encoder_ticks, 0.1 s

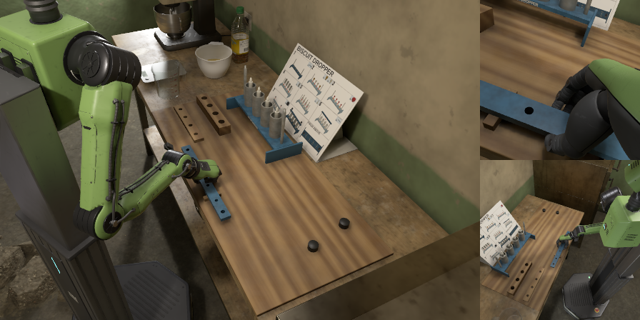R joints -35 11 123 -46 45, 312 -190 37, 16 30 -94, 88 -47 0, 30, tips 15 25 124, 23 70 125, 6 70 125, -10 40 64. Torso joints 887. Base. Camera -378 -855 969, 60 45 -66, 60 -80 0
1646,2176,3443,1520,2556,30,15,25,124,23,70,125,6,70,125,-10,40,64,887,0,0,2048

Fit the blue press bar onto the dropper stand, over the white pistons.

1642,2185,3475,1493,2565,14,17,46,117,22,59,122,6,59,121,-10,40,62,887,0,0,2048
